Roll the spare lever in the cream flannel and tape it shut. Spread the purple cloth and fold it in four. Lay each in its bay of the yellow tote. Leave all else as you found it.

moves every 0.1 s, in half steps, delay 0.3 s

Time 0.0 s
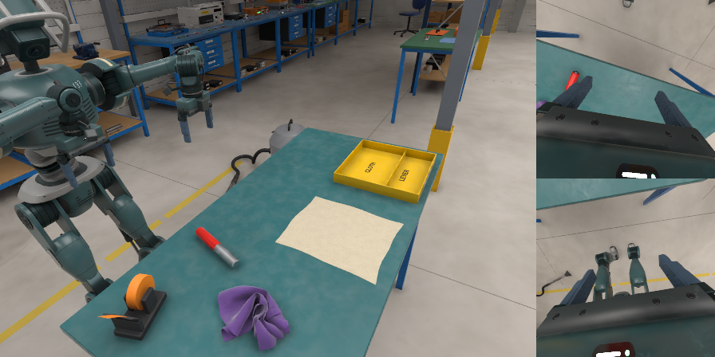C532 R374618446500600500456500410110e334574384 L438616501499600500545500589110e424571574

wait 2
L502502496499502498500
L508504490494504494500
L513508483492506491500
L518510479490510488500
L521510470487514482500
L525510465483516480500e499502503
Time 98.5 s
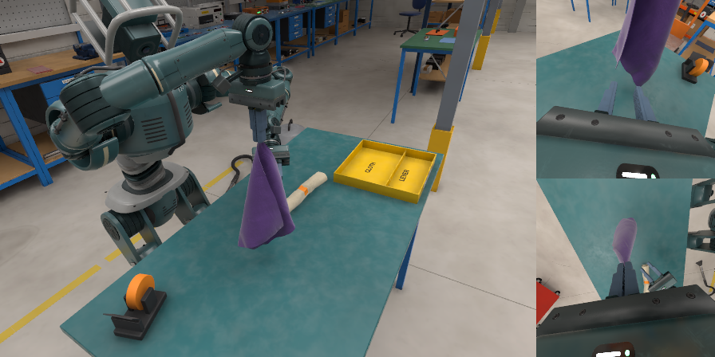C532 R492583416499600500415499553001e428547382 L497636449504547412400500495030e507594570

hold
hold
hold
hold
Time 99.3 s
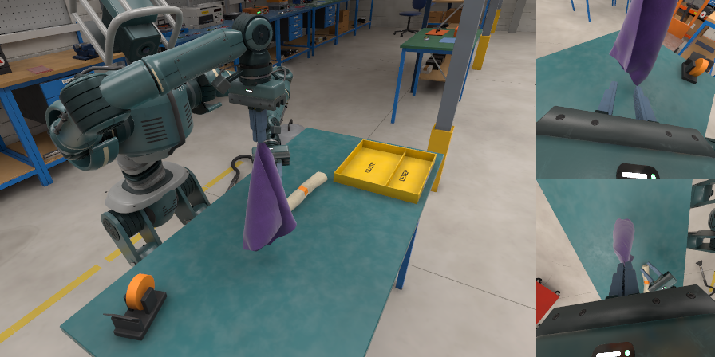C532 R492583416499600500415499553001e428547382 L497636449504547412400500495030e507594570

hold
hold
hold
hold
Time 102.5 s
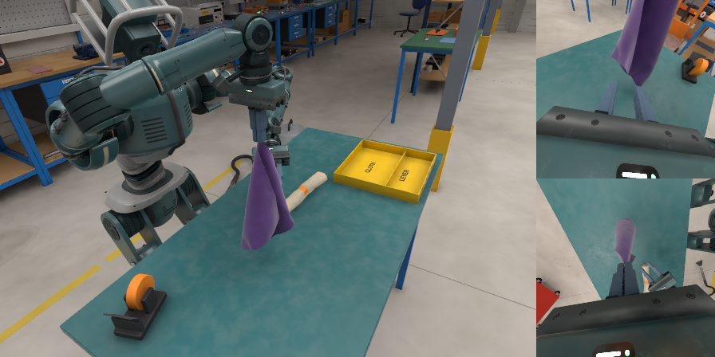C532 R492583416499600500415499553001e428547382 L497636449504547412400500495030e507594570

hold
hold
hold
hold
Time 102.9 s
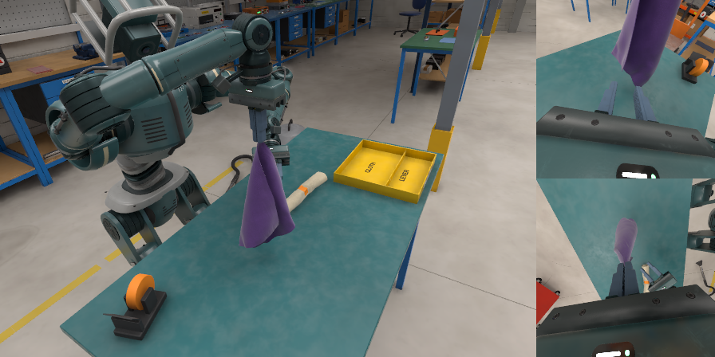C532 R492583416499600500415499553001e428547382 L497636449504547412400500495030e507594570

hold
hold
hold
hold
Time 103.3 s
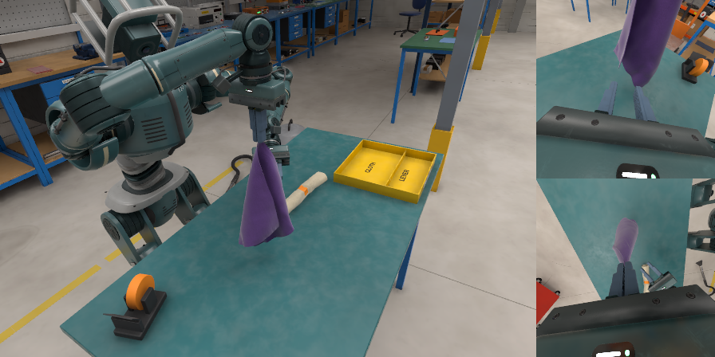C532 R492583416499600500415499553001e428547382 L497636449504547412400500495030e507594570

hold
hold
hold
hold
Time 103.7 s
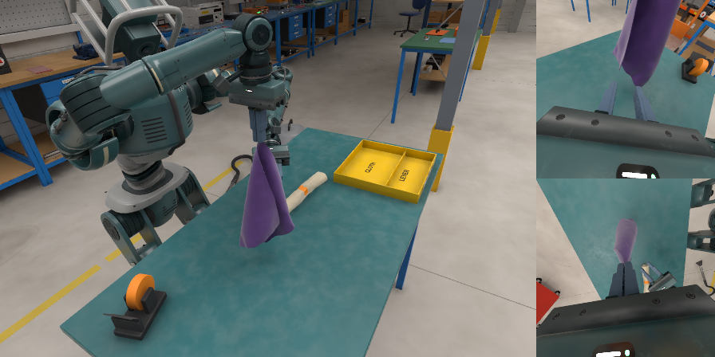C532 R492583416499600500415499553001e428547382 L497636449504547412400500495030e507594570

hold
hold
hold
hold
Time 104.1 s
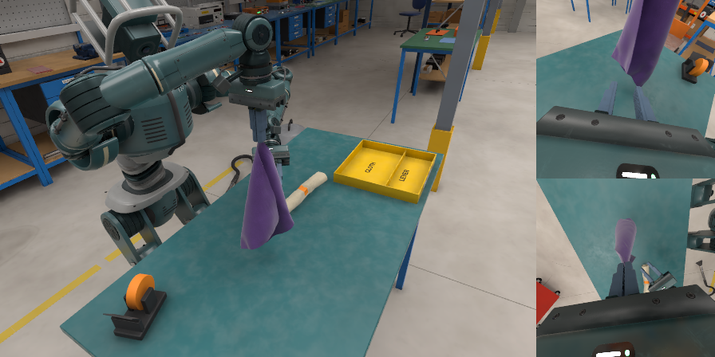C532 R492583416499600500415499553001e428547382 L497636449504547412400500495030e507594570

hold
hold
hold
hold
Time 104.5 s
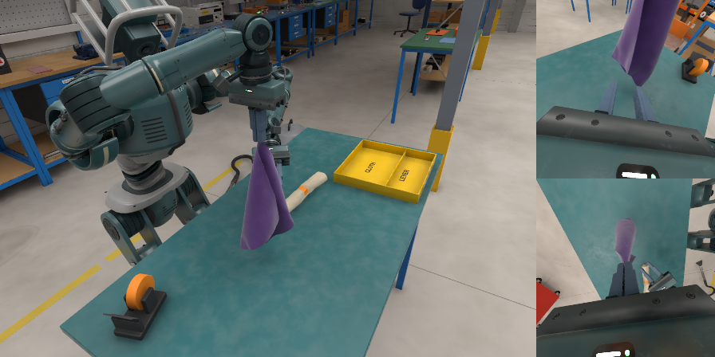C532 R492583416499600500415499553001e428547382 L497636449504547412400500495030e507594570

hold
hold
hold
hold
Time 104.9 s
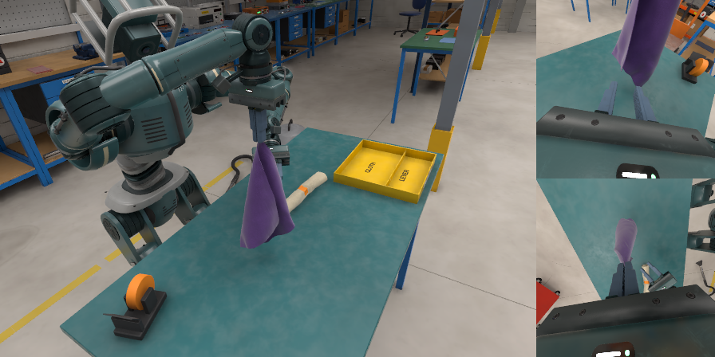C532 R492583416499600500415499553001e428547382 L497636449504547412400500495030e507594570

hold
hold
hold
L501502497500498500503
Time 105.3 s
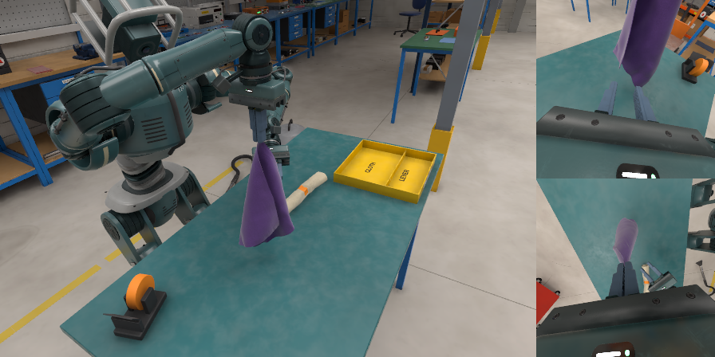C532 R492583416499600500415499553001e428547382 L497636449504547412400500495030e507594570

L507506484497494502500
L515512472493490500500e500550481
L518518465490488499500e496564479
L520518468491488501500e493562478
L512510481
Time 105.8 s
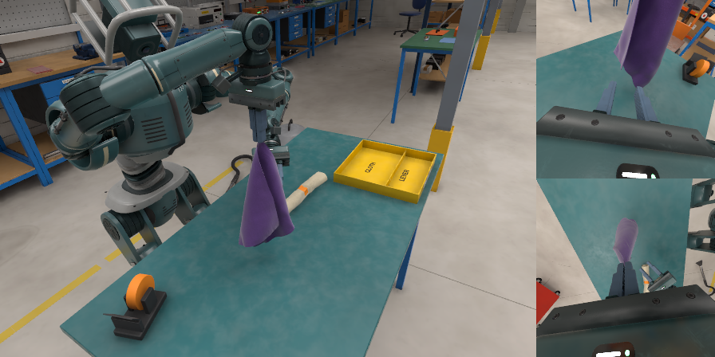C532 R492583417499600500415499553001e428547382 L498637447506545411400500492033e507599568

L503502493499498498500
hold
hold
hold
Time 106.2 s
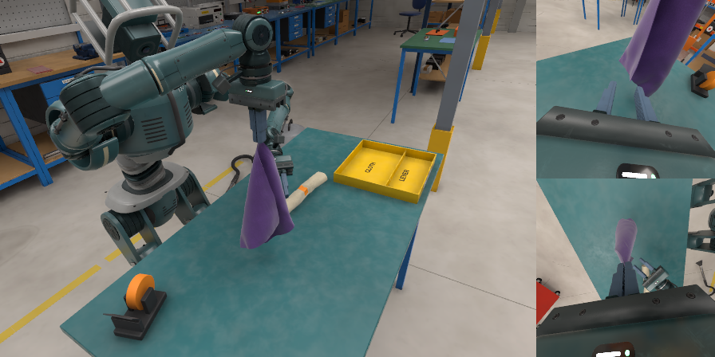C532 R492583416499600500415499553001e428547382 L501640441512541410401499486033e506607565

hold
hold
hold
hold
hold
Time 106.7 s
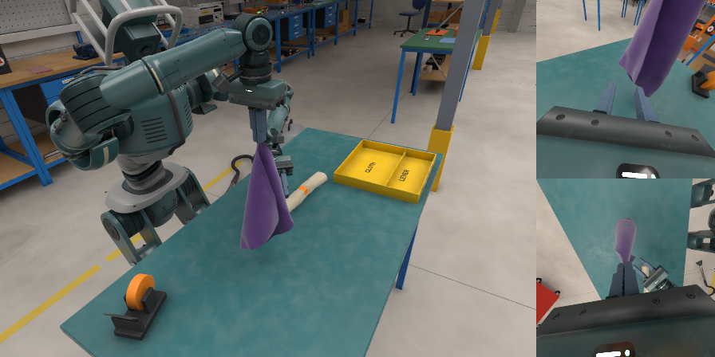C532 R492583416499600500415499553001e428547382 L501640441513541410401500486033e506607565

hold
hold
hold
L500500500500500500506
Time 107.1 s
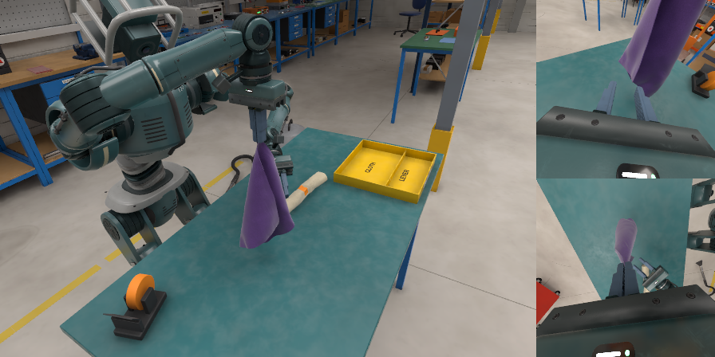C532 R492583416499600500415499553001e428547382 L501640441513541410401500486033e506607565

L498500501
L494502501500502500508e495506503
L491502501500504500500e493510504
L490502499500504500506e495510503
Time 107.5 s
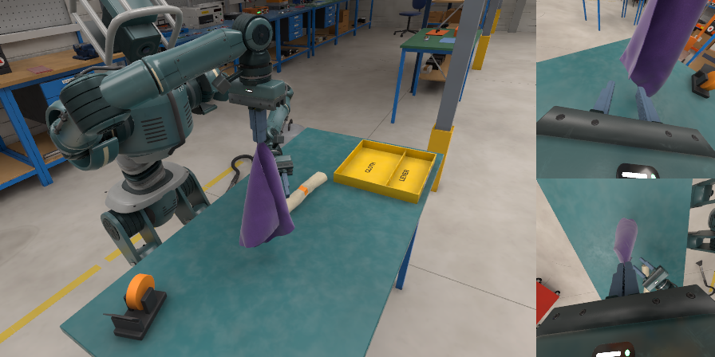C532 R492583416499600500415499553001e428547382 L501640441513541410401500486039e506607565

L491502494500504500500e500510496
L494500483e503514486
L498500471e505522473
L502500461e505528464
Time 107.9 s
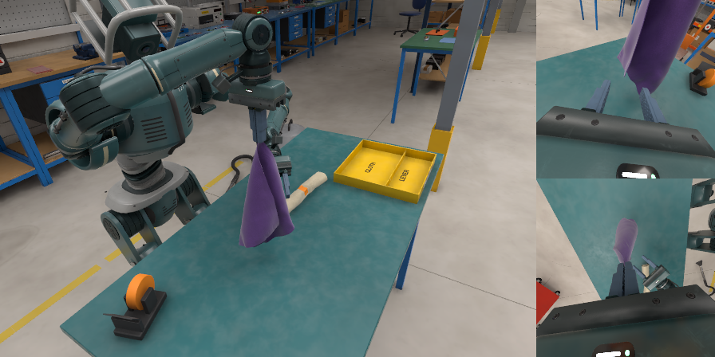C532 R492583416499600500415499553001e428547382 L499640441510541409401500489052e505609565

L504500462e504530465
L504500469e501528471
L501500483e498518485
L501500494
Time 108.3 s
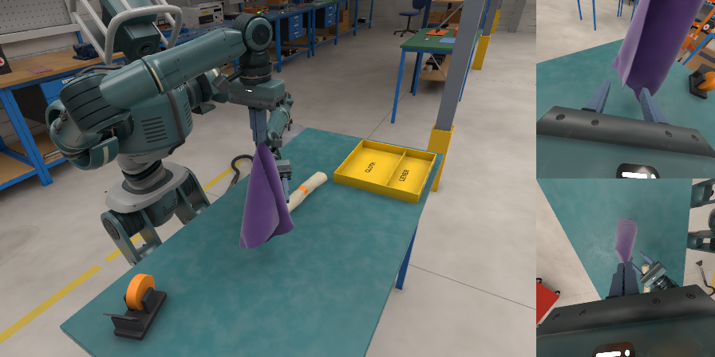C532 R492583416499600500415499553001e428547382 L499640434510541409401500489052e506615558

hold
L500500500500502500495
hold
L500500500500500500495
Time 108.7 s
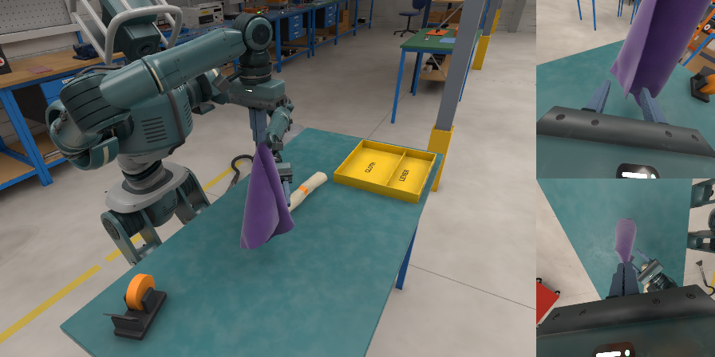C532 R492583417499600500415499553001e428547382 L500640432510541409401500489052e506617556

hold
L500500500500500500495
hold
L500500500500500500495
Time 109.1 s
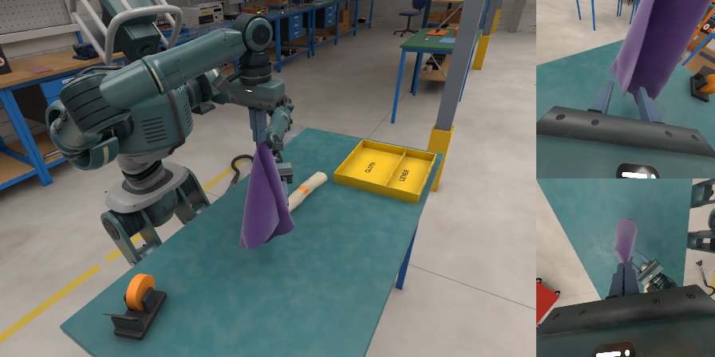C532 R492583416499600500415499553001e428547382 L499640431509541409401500490042e506616556

hold
L500500500500500500495
hold
L500500500500500500495
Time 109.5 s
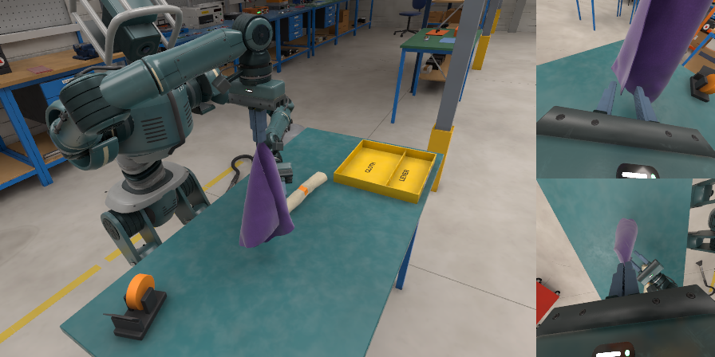C532 R492583416499600500415499553001e428547382 L500640431509541409401500490032e506616556

hold
L500500500500500500495
hold
L500500500500500500495
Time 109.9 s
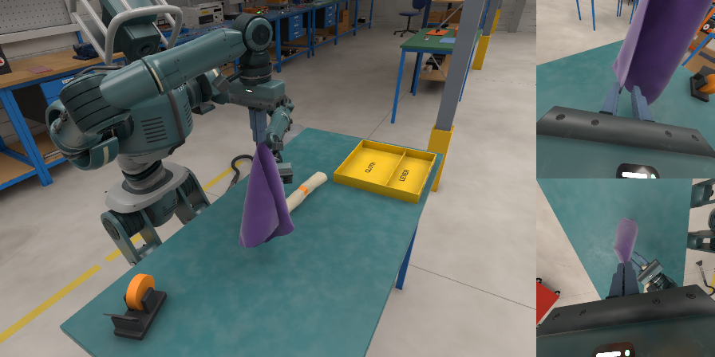C532 R492583416499600500415499553001e428547382 L500640431509541409401500490022e506616556

hold
L500500500500500500497
hold
L500500500500500500497
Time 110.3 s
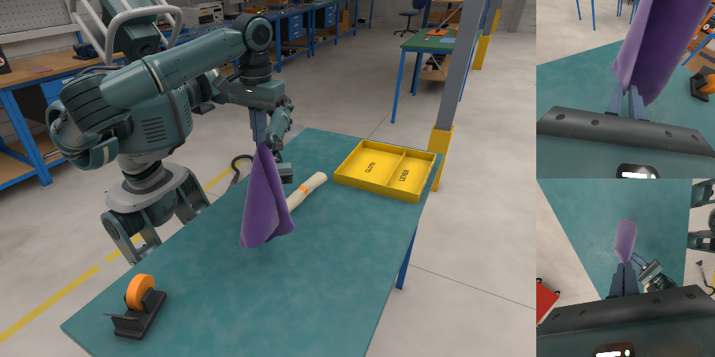C532 R492583416499600500415499553001e428547382 L500640431509541409401500490012e506616556

hold
L500500500500500500497
hold
hold
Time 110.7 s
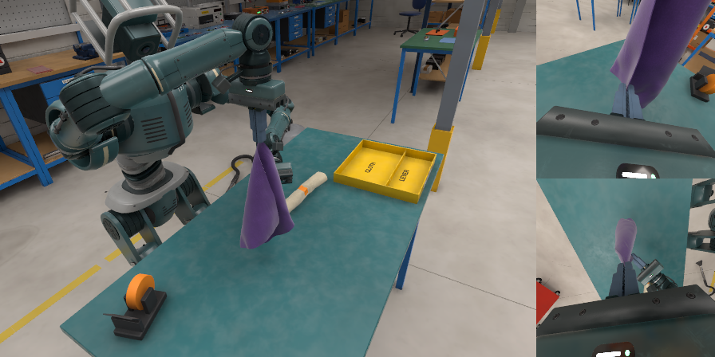C532 R492583416499600500415499553001e428547382 L500640431509541409401500490002e506616556

L500500500500500500505
hold
hold
hold
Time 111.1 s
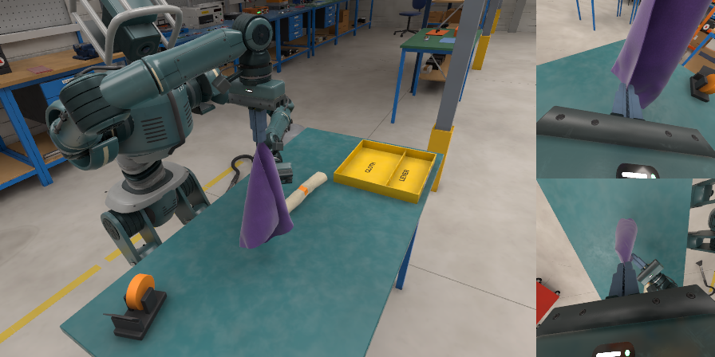C532 R492583416499600500415499553001e428547382 L500640431509541409401500490002e506616556

hold
R502502480499500498500 L514490500510502494500
R505504459 L532478501523504488500
R509508443498500497500 L547466499533508484500
R511510434497500495500 L554458499540510482500
R512512429495500492500 L557448497546512479500
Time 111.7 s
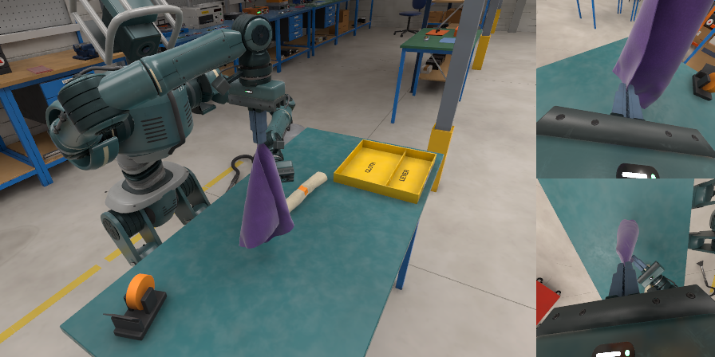C532 R493583412500600500416500553001e427548381 L503638432510548413400505492002e509611554

R514516428492498491500 L556444495546514476500
R516522428491498489500 L557438490546516476500
R520526431490500485500 L558434487545516474500
R522528434488500481500 L555430482546516471500
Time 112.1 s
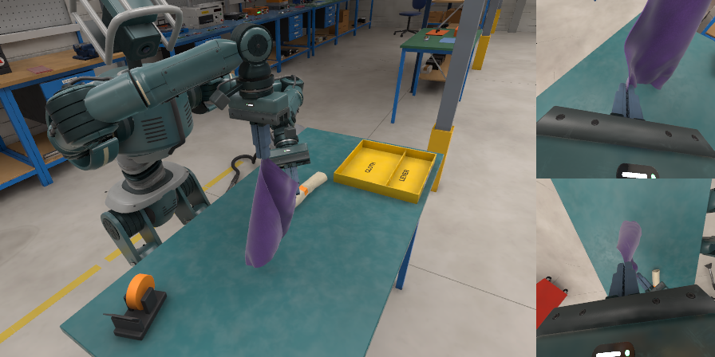C532 R495586398505600496415507553001e423550376 L515628431512571431402522505002e517592544

R524530437486500478500 L553426479545518470500
R528532443485500476500 L548426475542518469500
R529532449484500475500 L545428474540516470500
R527528460485498476500 L539440476535514473500
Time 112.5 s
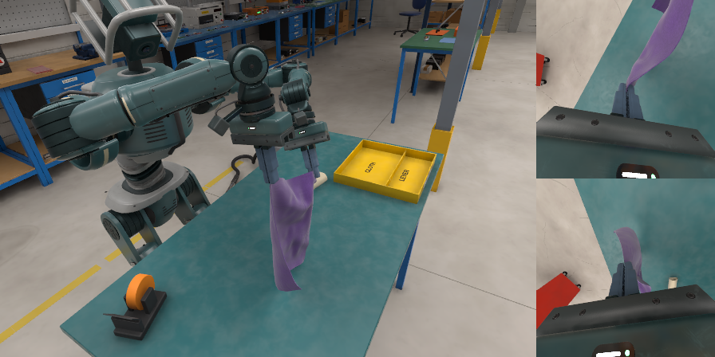C532 R500592383519597488417522552001e419554371 L527613427521587456411536527002e518576526

R520522468488498481500 L529452479527510479500
R511512484494500490500 L518472487514506489500
L507490496
hold
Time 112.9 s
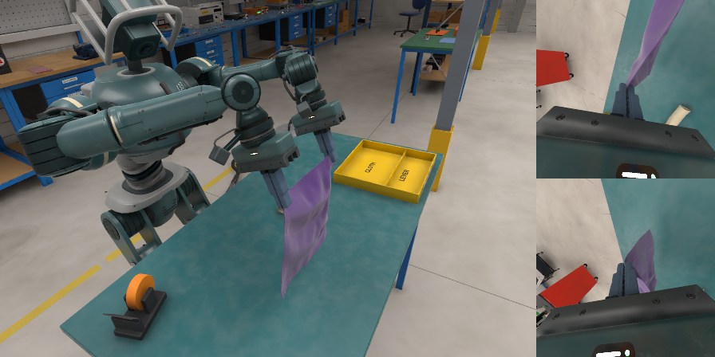C532 R506598374534591478422541548001e415559367 L535600422534591476422542546002e514564509

hold
hold
L500500500502500499500
L500500500
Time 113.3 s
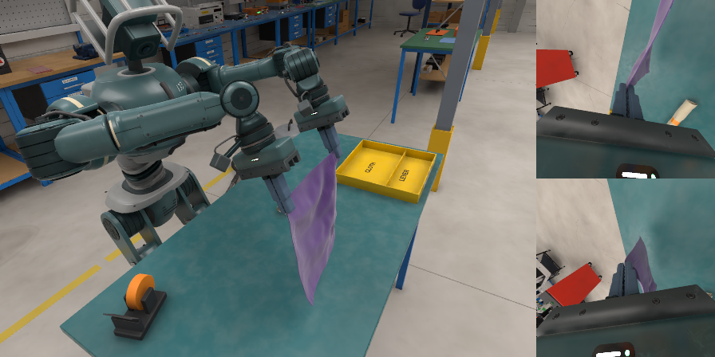C532 R506598374536591477423542548001e414559366 L536598422536591477423542548002e513563508

hold
hold
hold
hold
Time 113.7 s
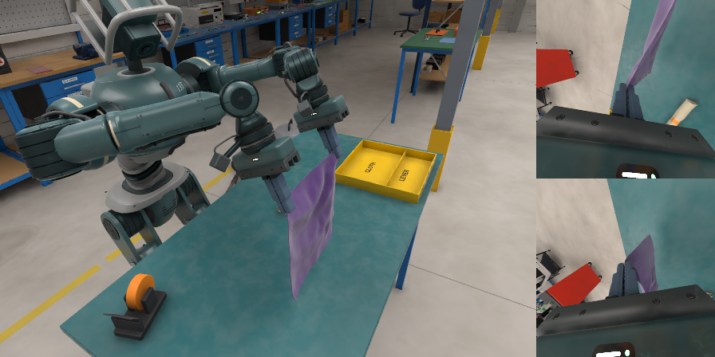C532 R506598373536591477423542548001e414559366 L536599421536591478423542548002e513563507

hold
hold
hold
hold
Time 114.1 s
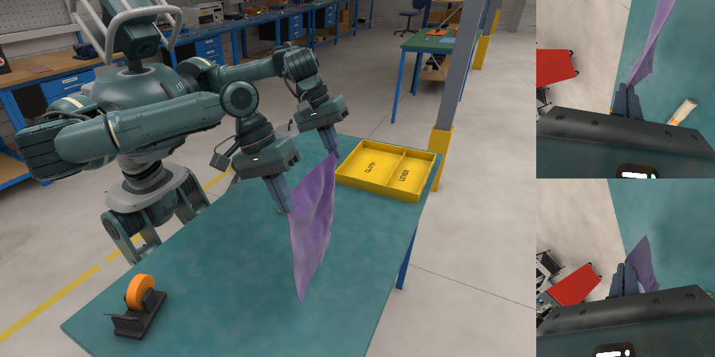C532 R506598373536591477423542548001e414559366 L536598421536591478423542548002e513563507

hold
hold
hold
hold
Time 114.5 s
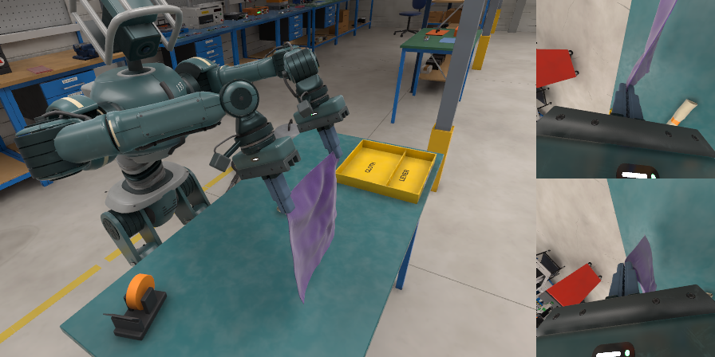C532 R506598373536591477423542548001e414559366 L536598421536591478423542548002e513563507

hold
hold
hold
hold
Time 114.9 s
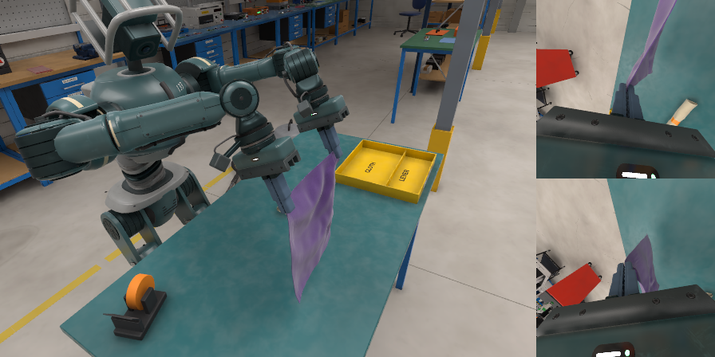C532 R506598373536591477423542548001e414559366 L536599421536591478423542548002e513563508

hold
hold
hold
hold
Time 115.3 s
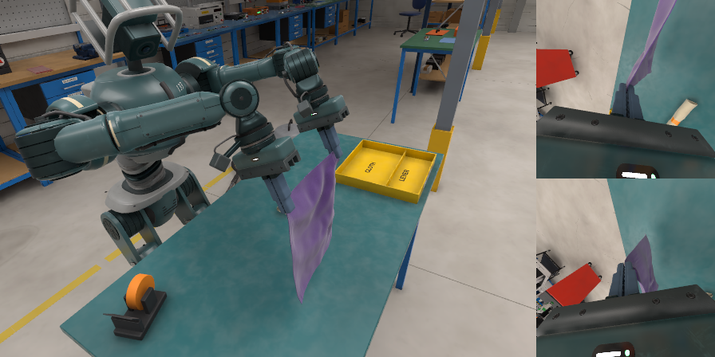C532 R506598373536591477423542548001e414559366 L536599421536591478423542548002e513563508

hold
hold
hold
hold
R505518497 L505520497
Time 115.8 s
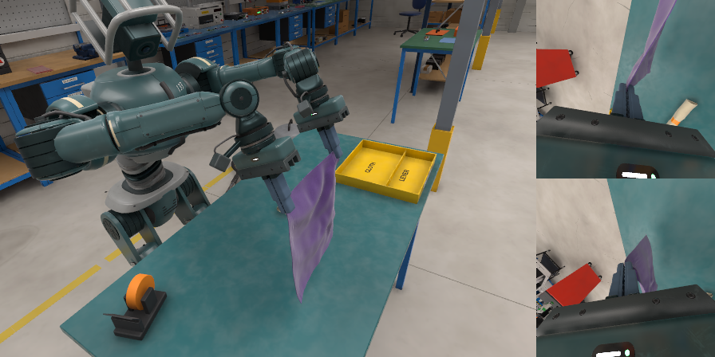C532 R506598373536591477423542548001e414559366 L536599421536591478423542548002e513563508

R508538495 L508540495
R507554496501500502500 L508556495501500502500
R502560499503500505500 L503560498503500505500
R487560506504500507500 L489562509504500507500
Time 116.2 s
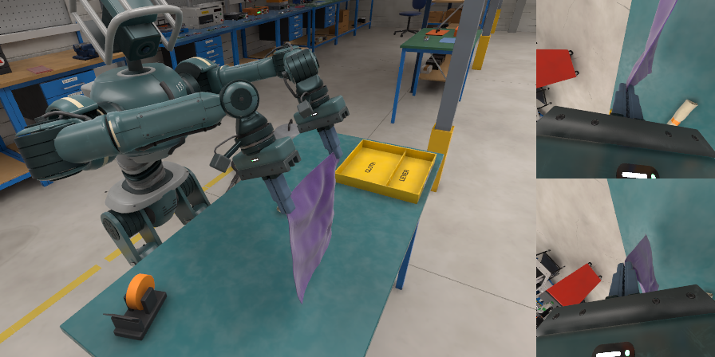C532 R507601373536591477423542548001e415561366 L537601421536591478423542548002e513565507

R473558517505500508500e490512492 L475558516505500508500
R459556526506500510500 L459556526506500510500e508518516
R451552531507500512500 L451554531509500514500e507514519
R447554533509500514500 L447554533509500514500
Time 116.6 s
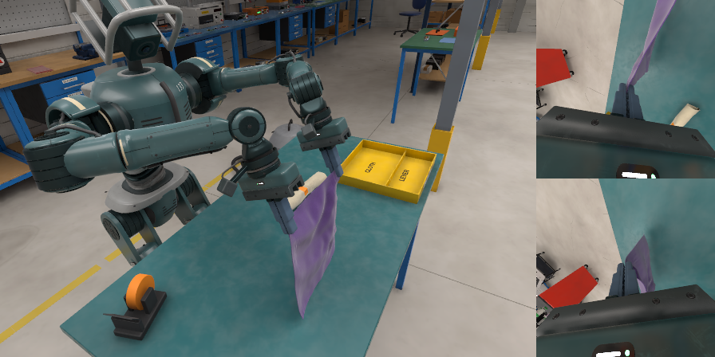C532 R506613374532593480421538549001e415565365 L536614422532592480421538549002e515571508

R449556532510500515500 L449556532509500514500
R451558531509500514500 L451558531509500514500
R451558531509500514500 L451558531510500515500
R451558531509500514500 L451558531510500515500
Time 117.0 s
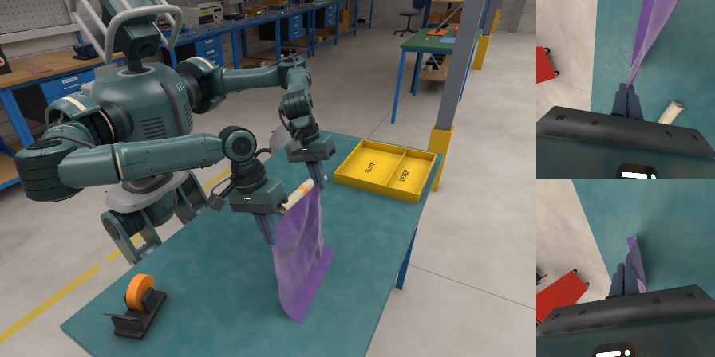C532 R495625380524596485418528551001e411568362 L525626428524596485419528551002e516575512

R453558530510500515500 L453556530509500514500
R452558533510500515500 L451558531510500515500
R453556530509500514500 L451558531510500515500
R451556531509500514500 L451558531509500514500
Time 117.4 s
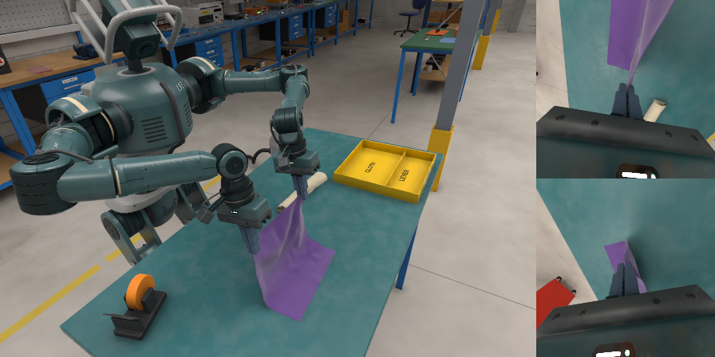C532 R484638387513599491416516552001e409574360 L515638435514599492416516552002e517581514

R451556531509500511500 L453556530506500510500
R452554533507500507500 L453554530505500508500
R451554531503500505500 L451552531
R449552532e487516494 L449552532
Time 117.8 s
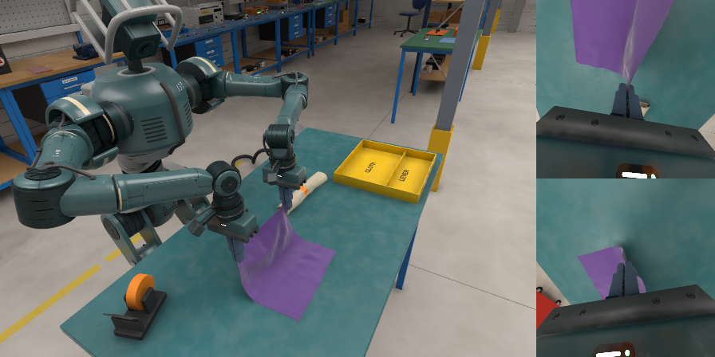C532 R474650394503600498415504553001e407579359 L504651442504600498415504553002e518587516

R451548531 L449550532501500502500
R447546533 L447546533
R447542533 L447542533
R446538534 L446538534e498520508
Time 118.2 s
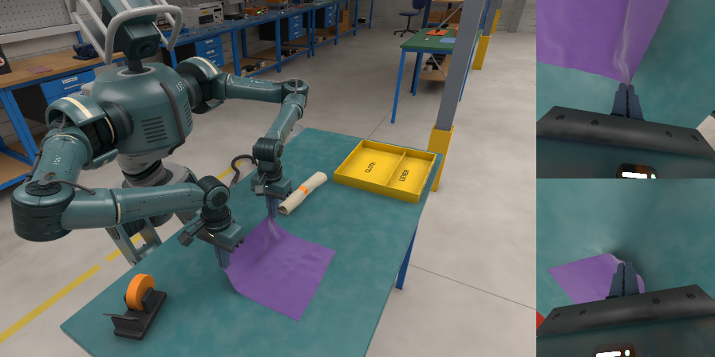C532 R463662401500600500415500553001e405584358 L493662449501600500415501553002e517594518

R446534534 L446532534e498516504
R453526530 L454526529
R463520523 L463520523
R480510513 L477510512
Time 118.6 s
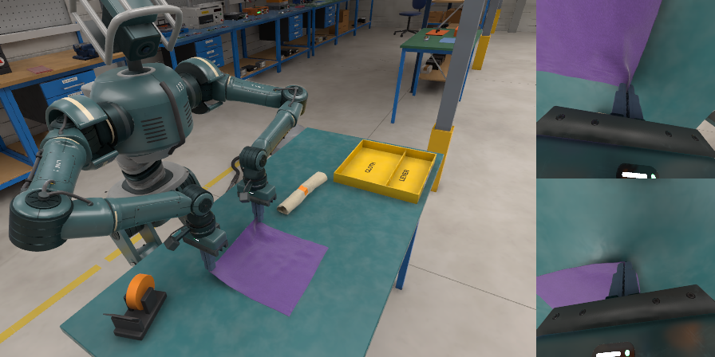C532 R451670408500600500415500553001e402588358 L482671456501600500415501553002e517598520

hold
L500502500
hold
hold
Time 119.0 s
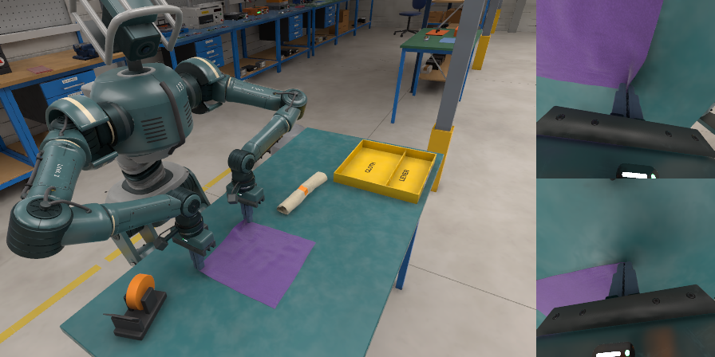C532 R445674412501600500415501553001e401591358 L475674460501600500415501553002e516601520

hold
R501500502500500500523 L500500500500500500522
hold
R500500500
hold
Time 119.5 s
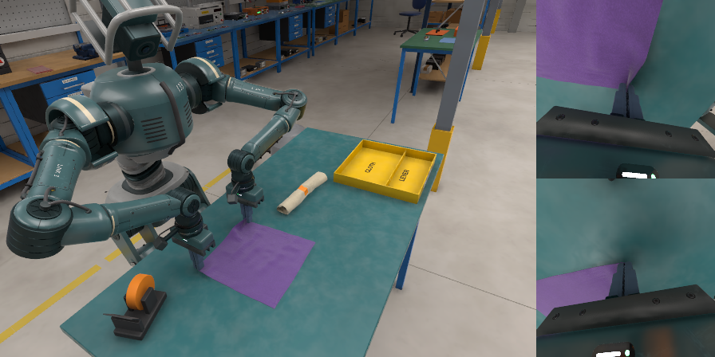C532 R445674412500600500415500553003e401591358 L475674460501600500415500553003e516601520

hold
hold
R493500504502500503500 L493500504502500503500
R481500512507500512500 L481500512507500512500
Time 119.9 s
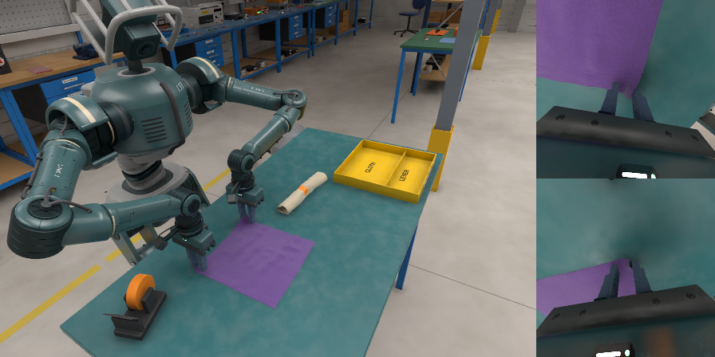C532 R445674412500600500415500553024e401591358 L475675460501600500415500553024e516601520

R471496518511500517500 L473496517511500517500
R468490520511500517500 L470488519511500517500
R475480516509500514500 L476478515509500514500
R488470507505500508500e499482498 L493470504505500508500
R512468493e504474500 L521466489
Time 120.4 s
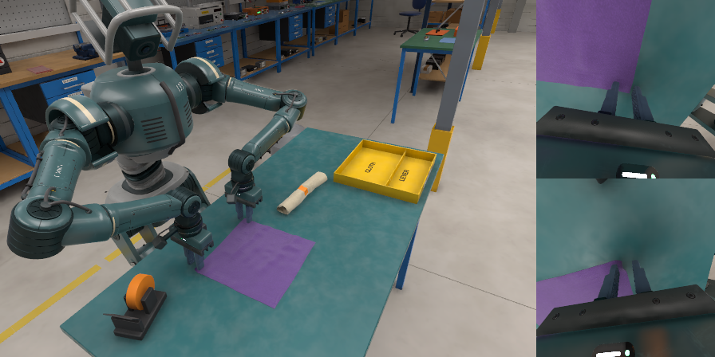C532 R441673415492599505416490553024e400591357 L471674463492600506415490552024e516601520

R538472478500498500500 L550470474499500498500
R562478463498498497503 L569478459497498495503
R582486451497498495500 L582486451496498493500
R596490442496498493500 L592490447496498493500
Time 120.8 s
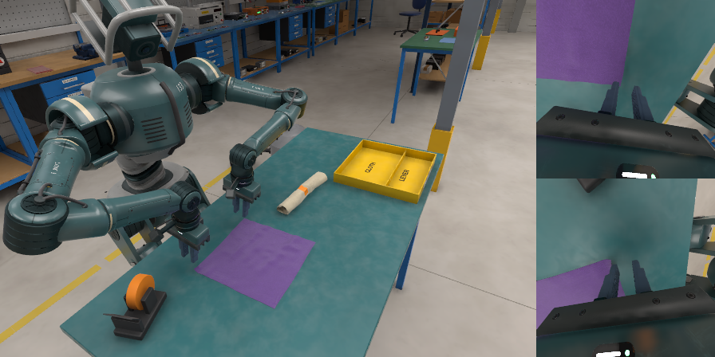C532 R440667415486599508416484552024e401586357 L472667462487599509416484552024e517598521

R601492439495498492500 L592492447496498493500
R603490438495498492504 L592490447496498493504
R598492438495498492500e541494517 L589490446496498493500
R600494437495496492500e546496521 L592494447495498492500
